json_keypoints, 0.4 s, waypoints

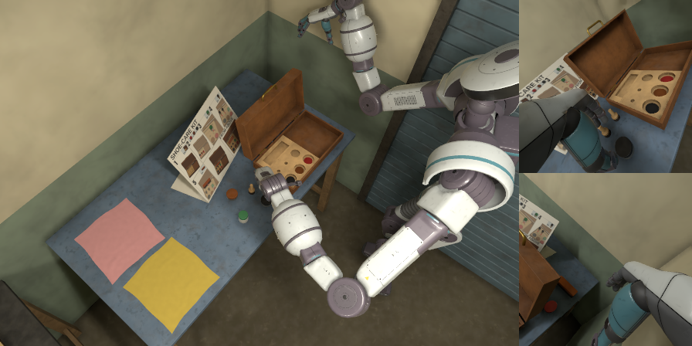R 677 -484 344, 0 0 -100, 100 0 0, 119, tips 21 -14 152, 30 130 154, 6 130 155. L 638 214 127, 0 0 -100, -69 72 0, 63, tips 22 -17 153, 30 -99 155, 6 -100 154. Base. Camera 351 987 1608, 20 -48 -85, -93 -38 0
{"right": {"points": [677.0, -483.8, 463.9, 607.5, -483.7, 343.9, 746.5, -483.8, 343.9], "thumb": [21.2, -13.5, 151.9], "index": [30.0, 129.5, 153.6], "middle": [5.7, 130.2, 154.5]}, "left": {"points": [637.0, 213.7, 247.0, 609.2, 243.5, 126.8, 666.1, 183.6, 127.2], "thumb": [21.5, -16.6, 153.1], "index": [29.7, -99.0, 154.7], "middle": [6.0, -100.1, 154.3]}, "base": [0.0, 0.0, 0.000]}

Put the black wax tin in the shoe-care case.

{"right": {"points": [677.1, -483.9, 463.4, 607.6, -483.9, 343.5, 746.6, -483.9, 343.4]}, "left": {"points": [636.9, 221.3, 189.5, 615.7, 254.7, 69.4, 658.8, 187.4, 69.6], "thumb": [21.6, -17.9, 152.9], "index": [29.7, -98.4, 154.4], "middle": [6.0, -97.9, 154.0]}}
